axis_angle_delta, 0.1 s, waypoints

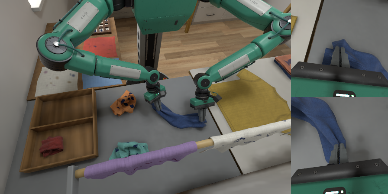R 512 -110 46, 43 18 -88, 41 -91 1, 4. L 629 97 48, 64 0 -77, 1 -100 1, 3. Base. Camera 826 -283 719, -50 15 -85, 24 97 3

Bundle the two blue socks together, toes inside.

right position: -0.8 0.2 -0.6; rotation: -0.77 0.43 0.48 0.2; gripper: 0.1
left position: -0.7 0.3 -0.5; rotation: -0.42 0.73 0.53 0.3; gripper: 0.0
base: 0.0 0.0 0.0
